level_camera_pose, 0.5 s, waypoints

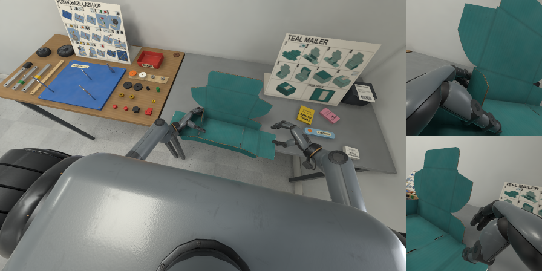R 334 568 263, -54 76 37, -2 -45 89, 48, tips 17 14 123, 26 79 125, 6 79 125, -15 79 121. L 1 637 375, 91 42 2, -14 33 -94, 96, tips 34 8 123, 29 -109 122, 6 -103 125, -18 -106 121. Base. Head 12 66. Camera 1455, 0 91 41, 100 0 0
R583642316446576537498455589048t500500500i500500500m500500500r500500500 L500659344591542502486533406096t500500500i500500500m500500500r500500500 B500500500 E500500

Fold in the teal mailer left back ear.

R584646325425542550546479586049r500499500 L501662343590544503485536408096t477505498i501496496r500501500
